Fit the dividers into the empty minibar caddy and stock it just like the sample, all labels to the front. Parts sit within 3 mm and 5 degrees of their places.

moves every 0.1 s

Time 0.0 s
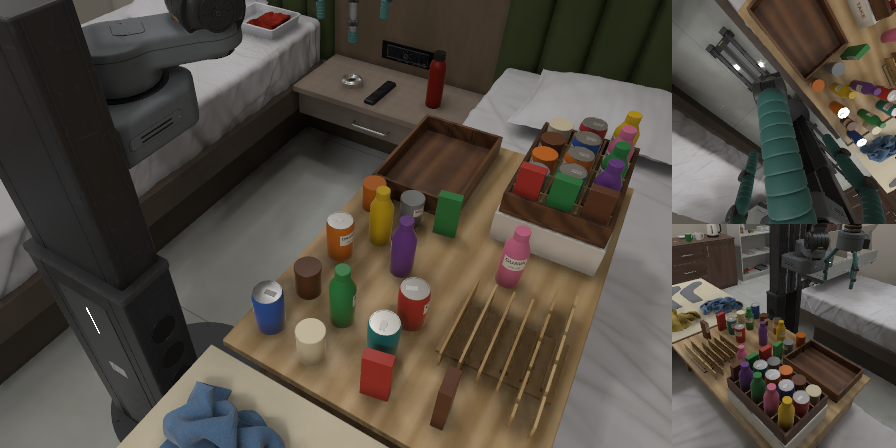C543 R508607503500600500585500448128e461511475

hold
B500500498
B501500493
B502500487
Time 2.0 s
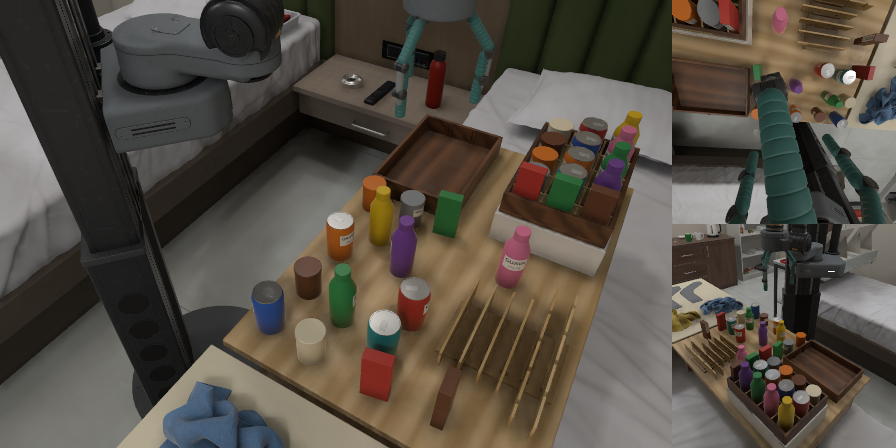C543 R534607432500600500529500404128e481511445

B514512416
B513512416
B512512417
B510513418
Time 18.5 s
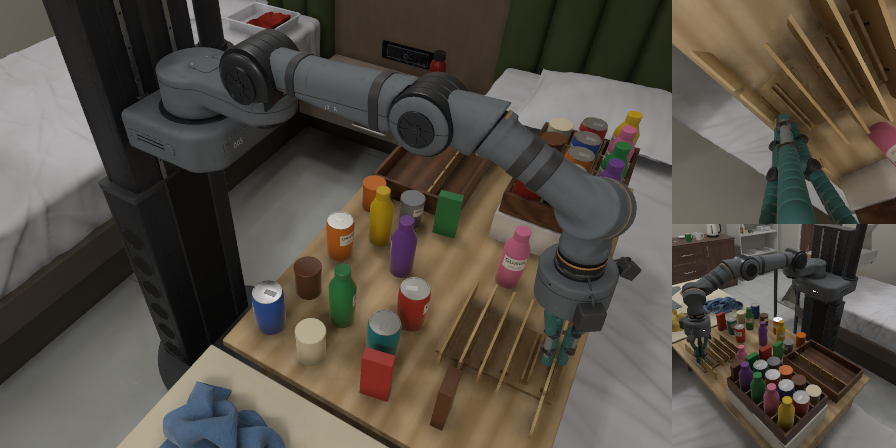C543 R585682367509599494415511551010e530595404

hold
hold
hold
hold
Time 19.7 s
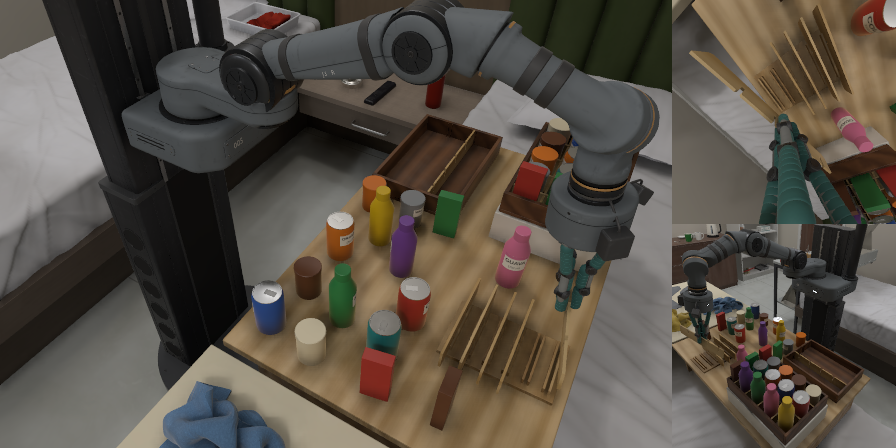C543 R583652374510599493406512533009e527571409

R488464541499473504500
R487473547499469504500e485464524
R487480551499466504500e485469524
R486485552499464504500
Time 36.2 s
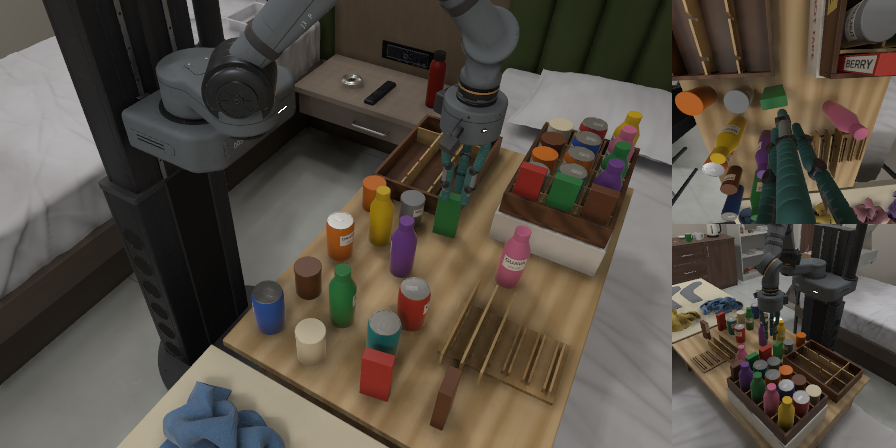C543 R555657434500600501599500512024e510545435

R506503446499517500500
R509505447499517500503
R511507447499517500500
R512508448499517500500
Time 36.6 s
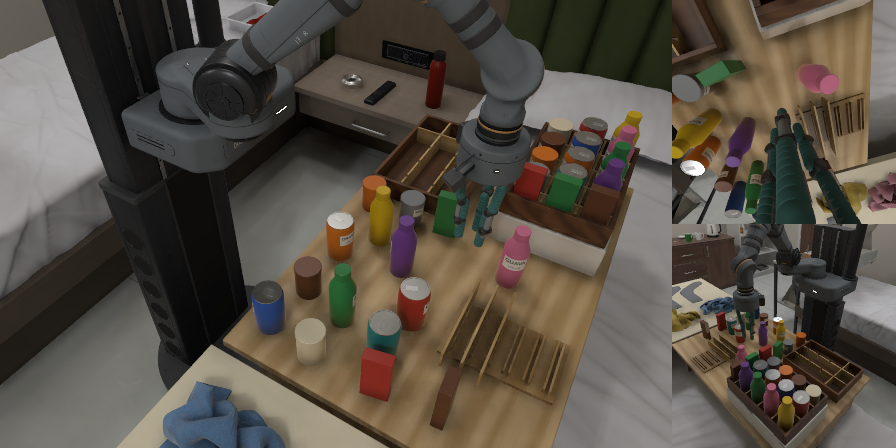C543 R557659414500600500599500489027e512550422

R512509448499517500500
R513510448499516499500
R513512449499516499500
R512515452499515499500
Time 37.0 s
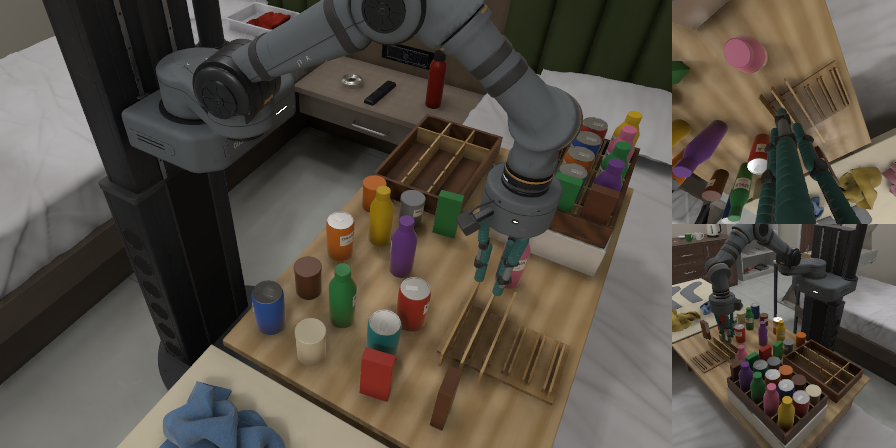C543 R563664388499600500592501461027e517561410

R509518463499512499500
R506519477499507499500
R504512490499503499500
R502504497
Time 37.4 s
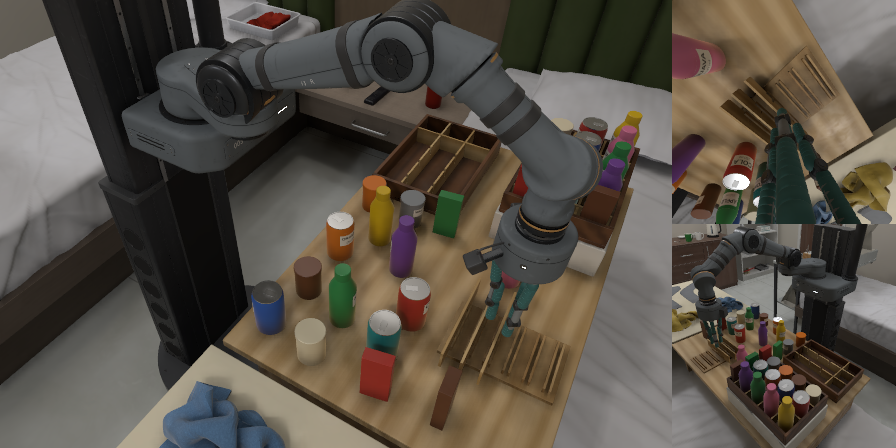C543 R565671376499600501586501450027e520570403

hold
hold
R500510500
R500520500
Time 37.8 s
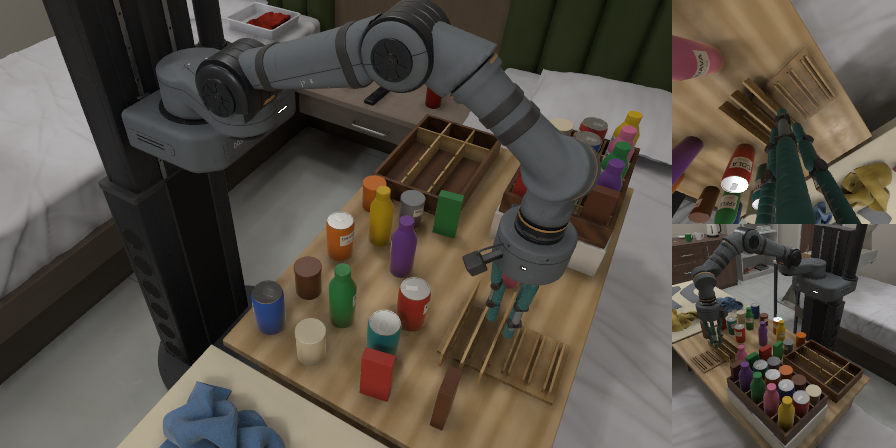C543 R565672376500600500587500450027e520571403

R500524500
R500522500499500499473
R500514500
R500505500
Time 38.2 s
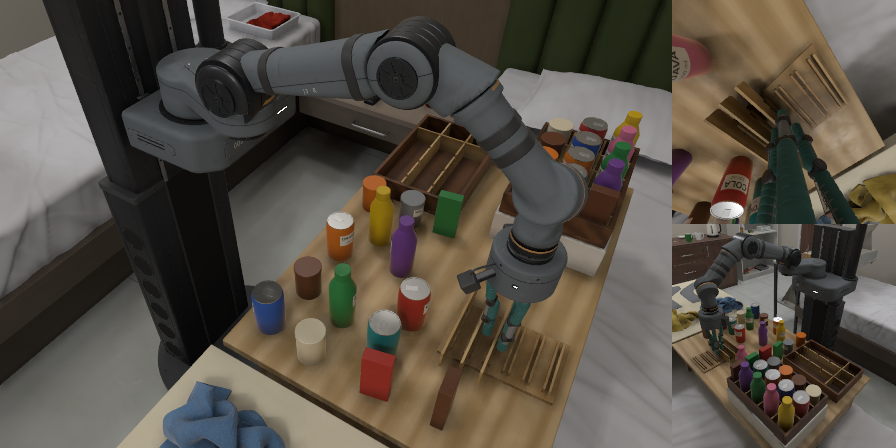C543 R565681376500600499587499450024e522576402

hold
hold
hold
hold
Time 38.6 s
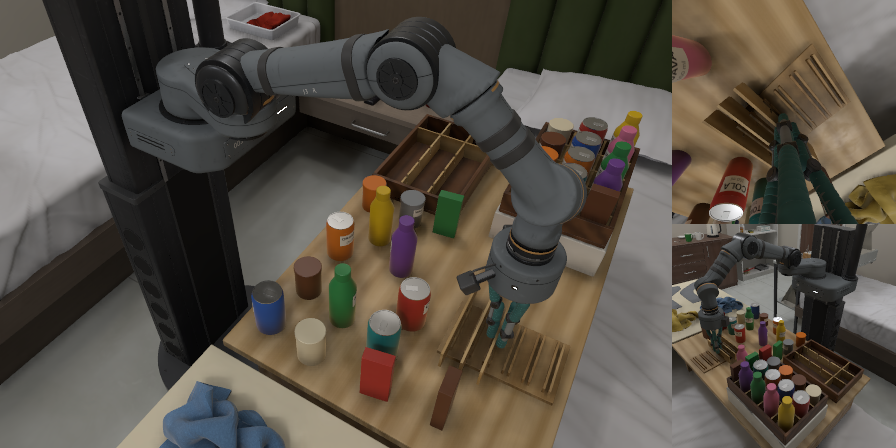C543 R565681376501600499586499450010e522576402

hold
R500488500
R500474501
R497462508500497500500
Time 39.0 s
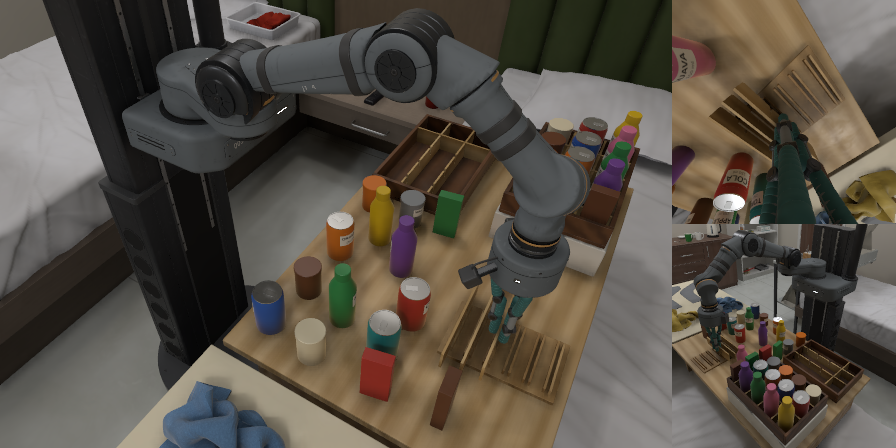C543 R565676376501600499587498450010e520572403

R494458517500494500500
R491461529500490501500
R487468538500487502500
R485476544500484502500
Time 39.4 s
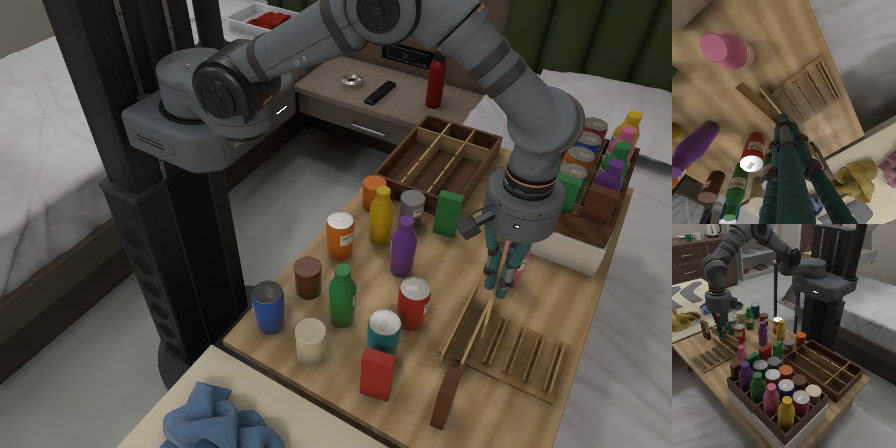C543 R562660388502600498593498462010e514556411

R484482547501483501500
R484486549501483501500
R484488550501482501500
R485490552501481502500
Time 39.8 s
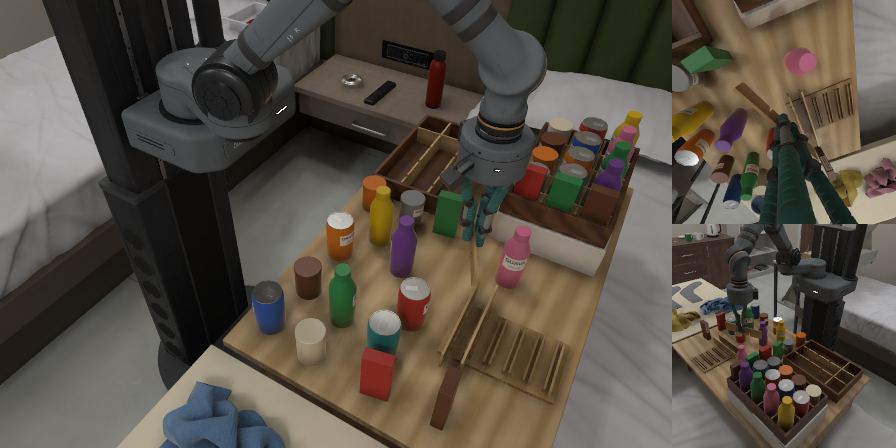C543 R555653408502600498599498488009e507545422

R487492552501481502500
R490494553501482501500
R492495553501482501500
R495497553500481501500
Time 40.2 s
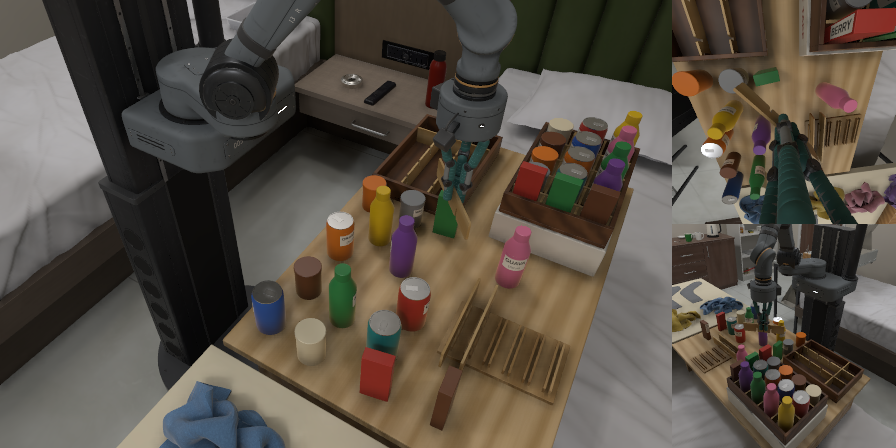C543 R551649431501600499599499516009e503540434

R498499553500481501500
R501501553501481501500e505502525
R502503553501481501500e507505525
R505505552501482500500
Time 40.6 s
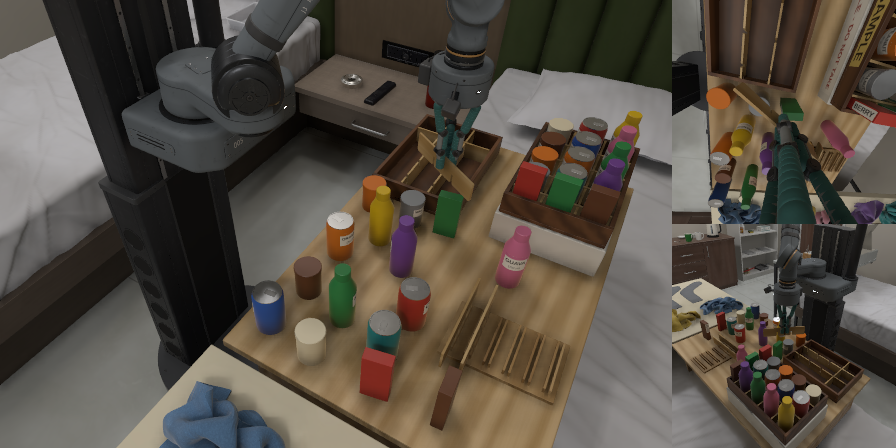C543 R551650454500600499590500543009e505540446

R508506552501482500500
R511507552501482500500
R511509551500482500500
R512511550500483500500
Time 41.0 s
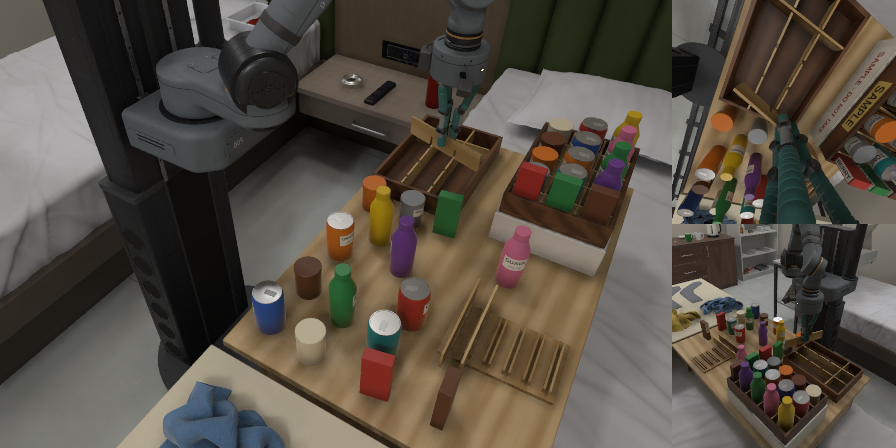C543 R556653477500600499575501566009e512544460

R512514549501483500500
R511520546501484499500
R510525541501485499500
R507526528501490499500
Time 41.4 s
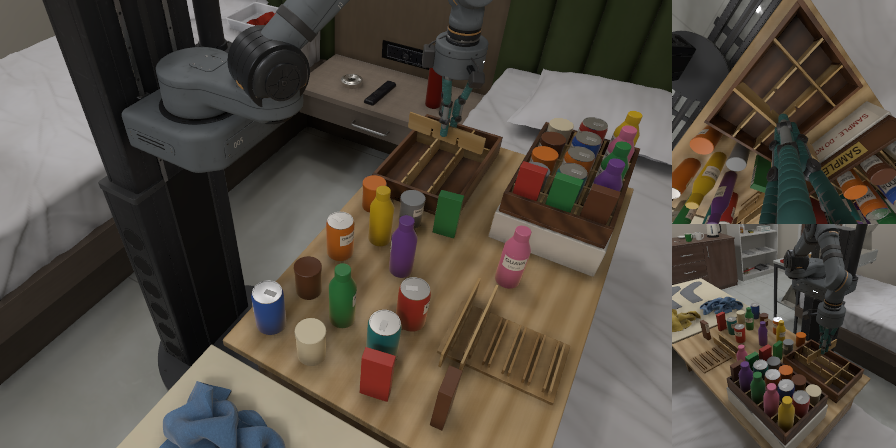C543 R561661497499600499556501583009e520552475

R504525514501495499500
R502515504
hold
R500500499
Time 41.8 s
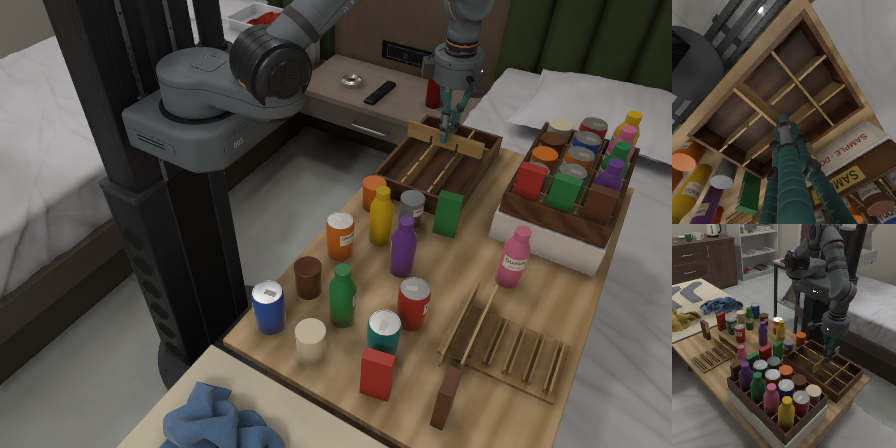C543 R562668501500600500552500585009e523557478

hold
R500501500
R500506499
R500513500
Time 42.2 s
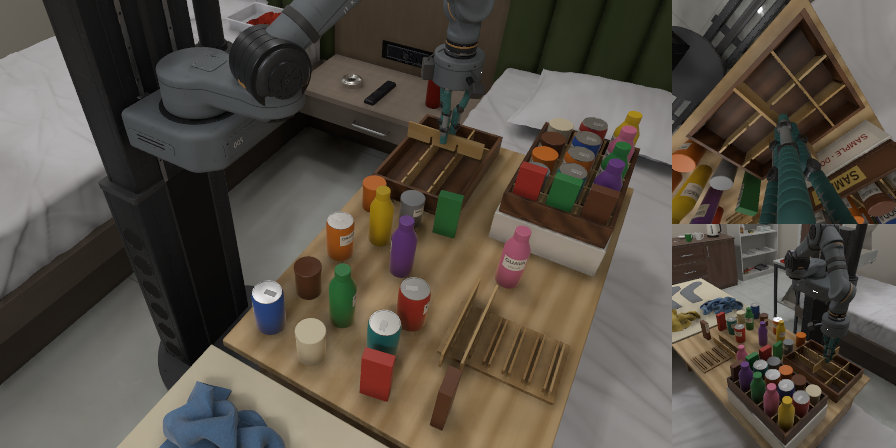C543 R562669501500600500552500585009e523557478

R500518500
R500520500501500499500
R500521500
R500520500
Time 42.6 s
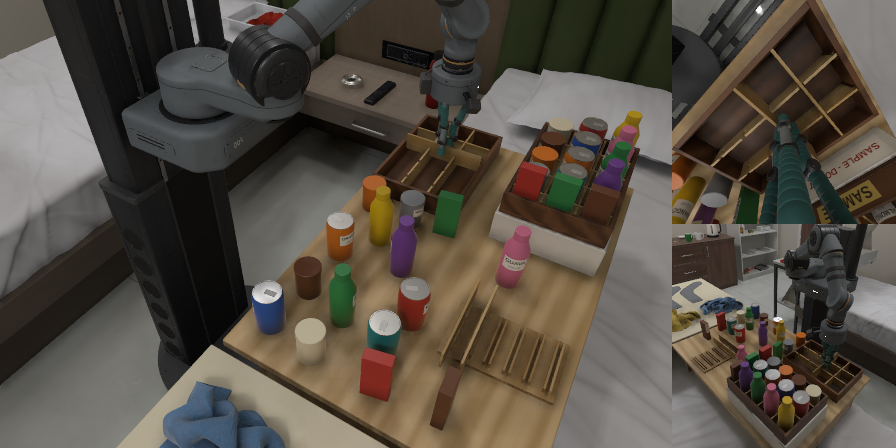C543 R562678501501600500553499585009e526562480

R500513500
R500506500
hold
R500501500500500500512
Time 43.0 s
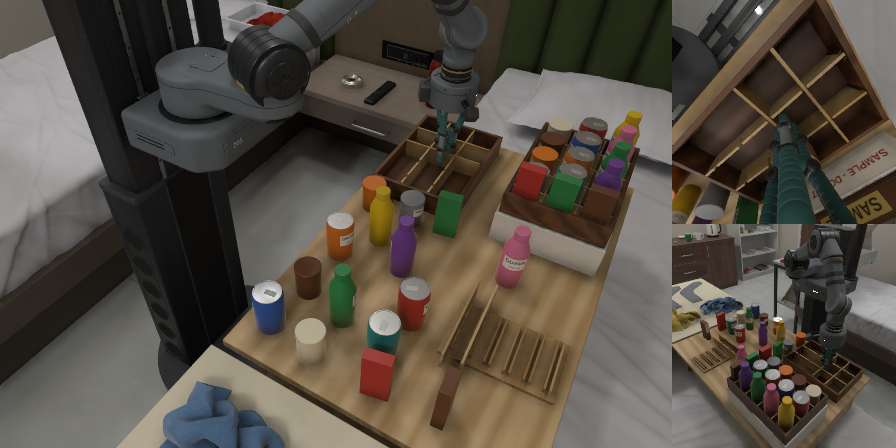C543 R562681501501600501553499585009e527565480

hold
hold
hold
hold
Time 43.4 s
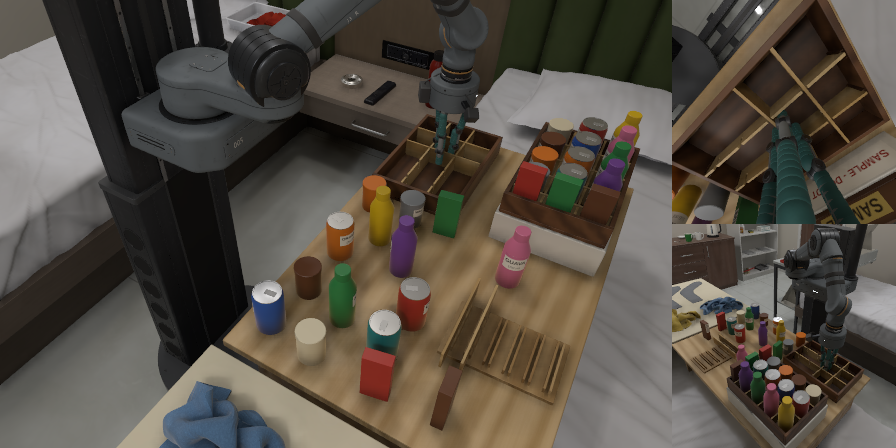C543 R562682501501600501553499585021e527565480

hold
R500488500
R500475498
R500466492500503500500
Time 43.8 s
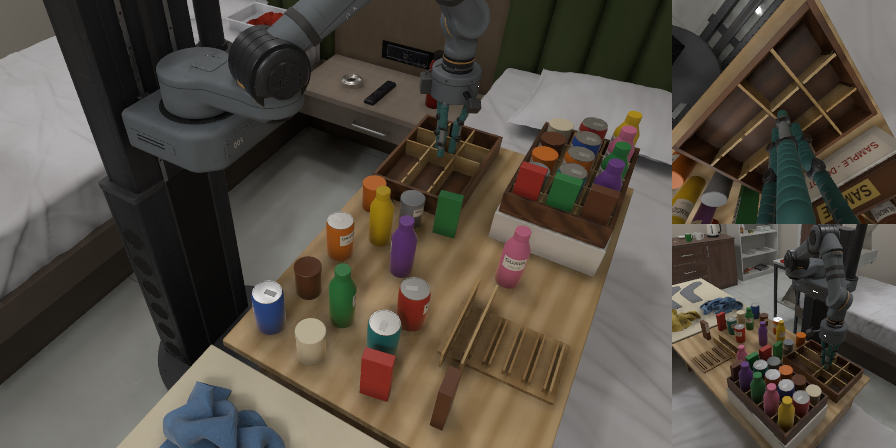C543 R562676501501600501552499585021e525561479

R499463483500506500500
R500468470500511501500
R500475458500515501500
R500482451500517501500
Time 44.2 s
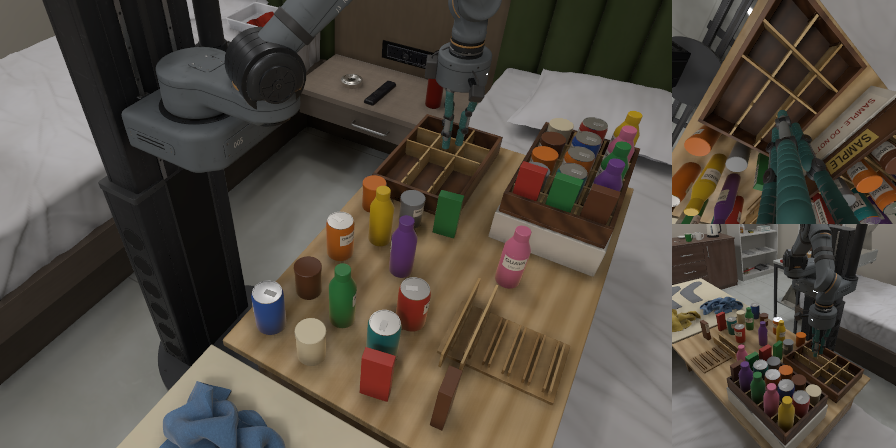C543 R562662489501600501565499576021e520551469

R499487449499519501503
R499491449499519501503
R499492449500518500500
R499494448500519500500
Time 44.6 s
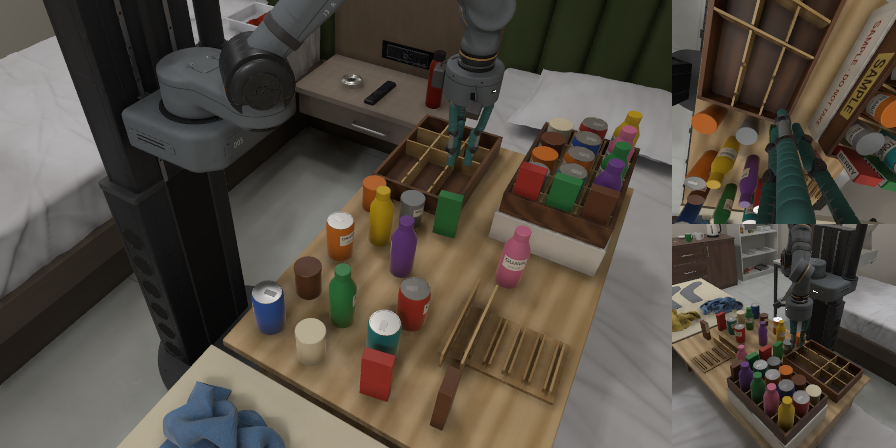C543 R561657463501600501585499552024e516547454

R499496448499519501500
R500498449499519501500
R500500449499519500500
R499502448500519500500
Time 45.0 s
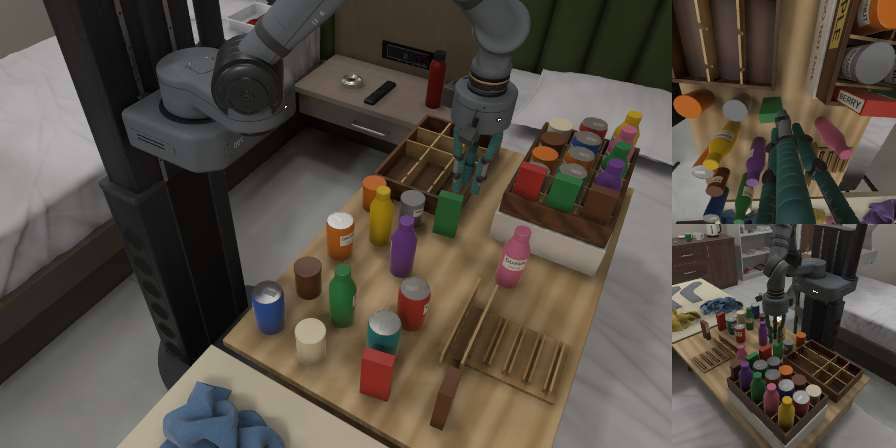C543 R560657441501600500597499525024e514546441

R499503448500519500500
R500505448499519500500
R500508449499518500500
R500510449500518500500
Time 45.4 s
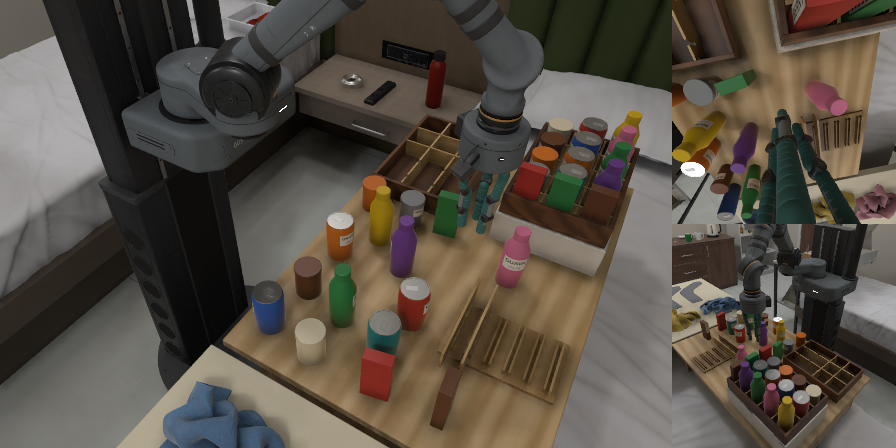C543 R559659418500600500600500497024e514549428

R500511449500519500503
R499512449499519500500
R499513450499518500500
R500514450499518499500
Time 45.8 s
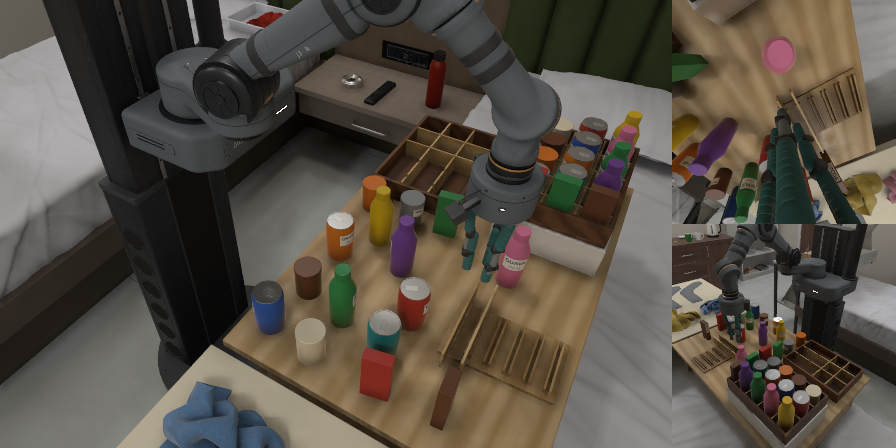C543 R559665396499600501595501469027e515555415

R500514452499518499500
R500513461499514500500
R500512473499510500500
R501507487499505499500
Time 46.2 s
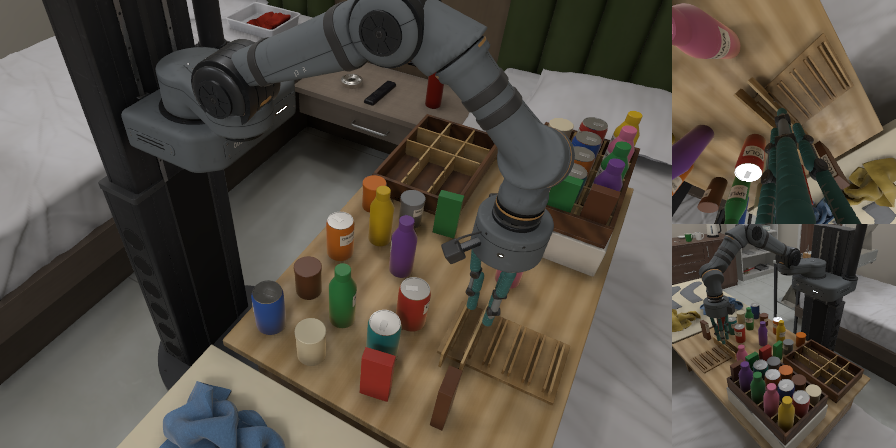C543 R558671381499600500587501450027e516563405

R501502496
R500500500
hold
R500502500
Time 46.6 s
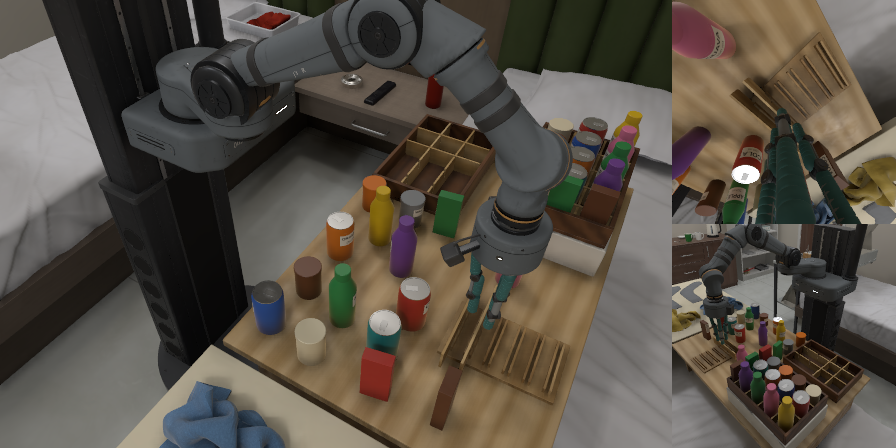C543 R558671380500600500587500451027e516563404

R500510500
R500519500500501500500
R501523500
R500522500500500500473
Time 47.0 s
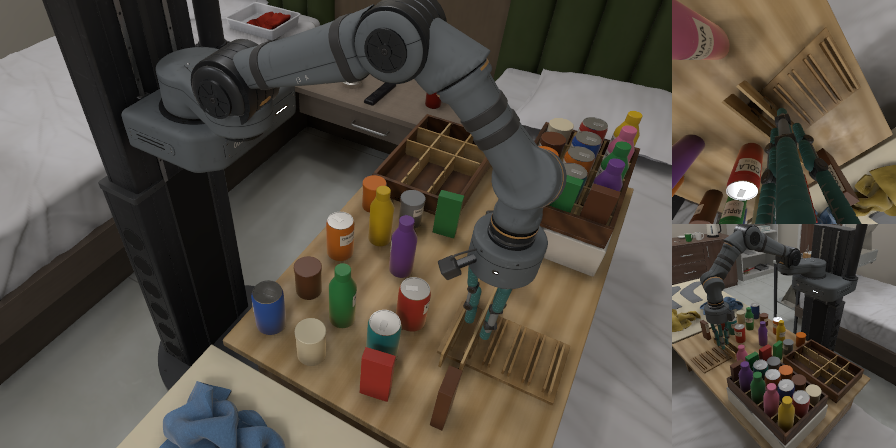C543 R558679380500600500587500450027e518567403

R500514500
R500505500
R500501500
hold
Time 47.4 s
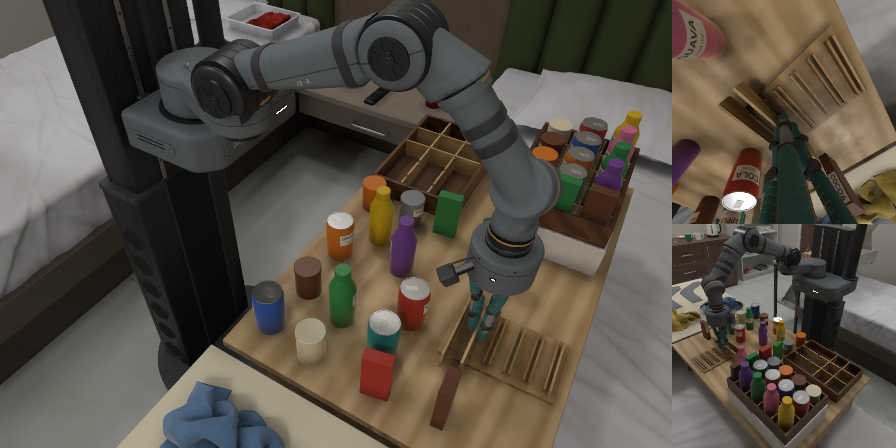C543 R558681380500600500587500450010e519570403

hold
R500487500
R500472501
R499459507500497500500
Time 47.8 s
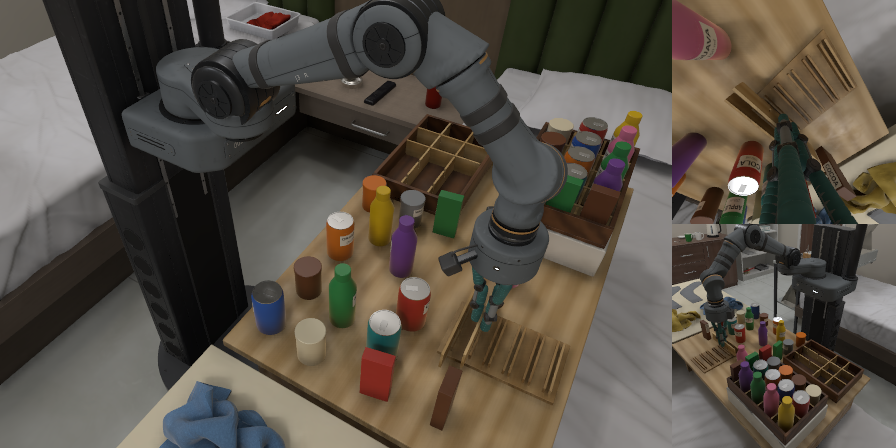C543 R558673381501600500587499450009e517566404

R498453514500494500500
R498456526500490501500
R498465539500484501500
R498477549500480501500e491479528
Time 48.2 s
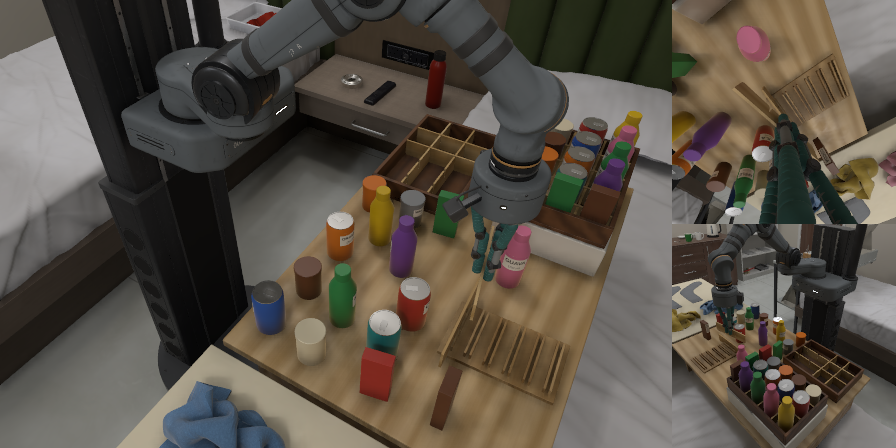C543 R558657391501600499593498464009e511552413

R497486553500478502500e493485528
R496493554501478502500
R496497555501478501500
R497499556501477500500
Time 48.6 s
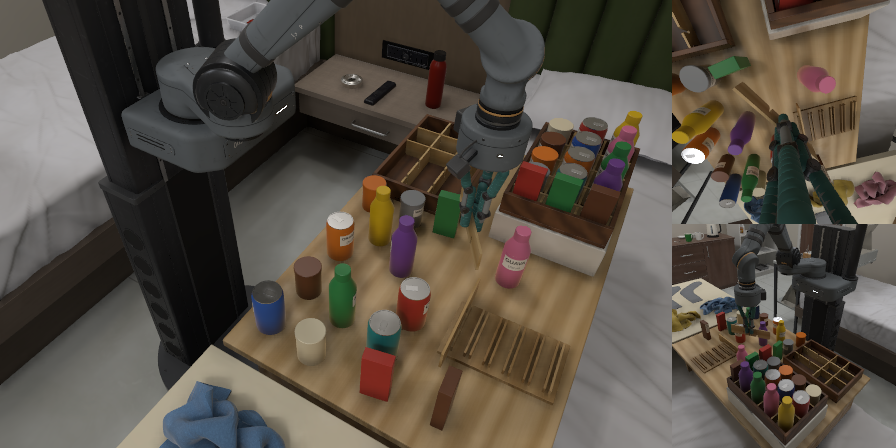C543 R557653417500600499600500501009e509546425

R497499556501477500500
R496499556501477501500
R496499556501477501500
R497500555500478501500
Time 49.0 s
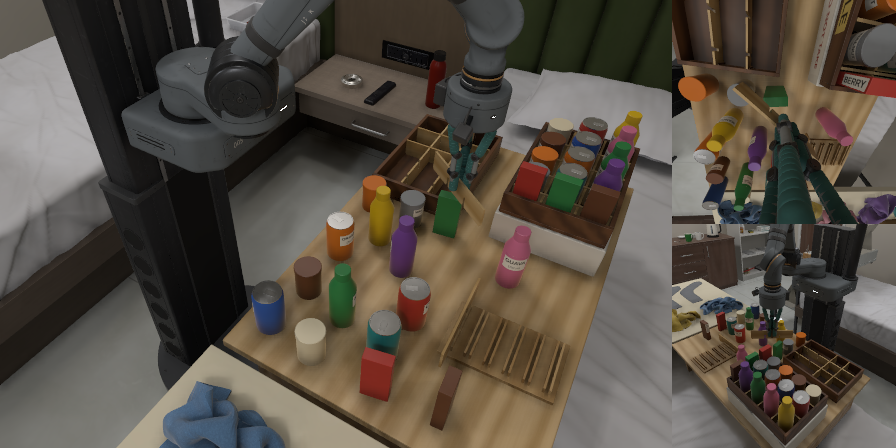C543 R556653442500600499594500535009e509543438

R497499555500478500500
R497499555501477500500
R496500555501477500500
R497504555501478501500
